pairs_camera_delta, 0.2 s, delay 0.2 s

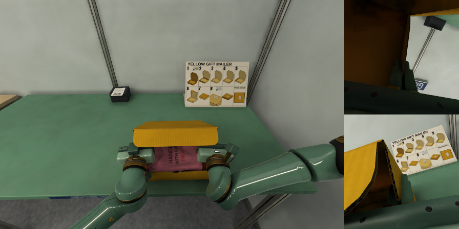R 145 66 515, 4 -66 75, 100 8 2, 2. L -124 70 512, -8 -65 75, -99 11 -1, 2. Base. Head 0 38. Camera 528, 0 -79 -61

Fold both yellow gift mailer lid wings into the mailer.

R: position x=+0 y=+8 z=+2 rotation rx=+2.4 ry=+0.4 rz=+0.3 grip=-2 | L: position x=-1 y=+9 z=+2 rotation rx=+2.4 ry=-0.5 rz=-0.2 grip=-2 | base forward=+0 left=+0 turn_left=+0.0
